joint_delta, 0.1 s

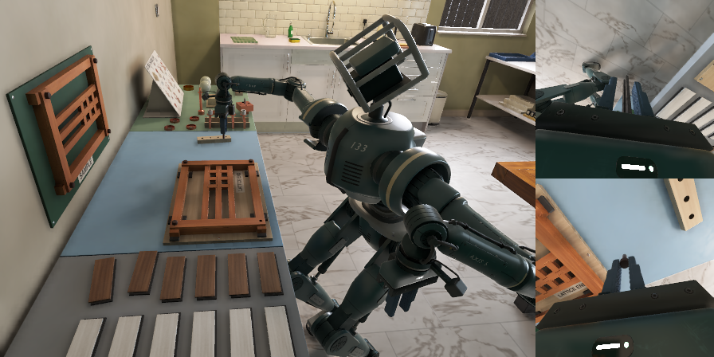R joints 72 105 -66 93 -85 96 23, 284 -609 123, 1 0 -100, -55 -84 0, 15. L joints -41 74 65 131 96 -115 -64, 260 418 131, 0 0 -100, 100 -5 0, 28. Torso joints 252. Base. Camera 736 739 712, -39 -77 -50, -90 42 5

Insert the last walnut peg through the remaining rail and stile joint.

R492478518575508502596485 B500500500
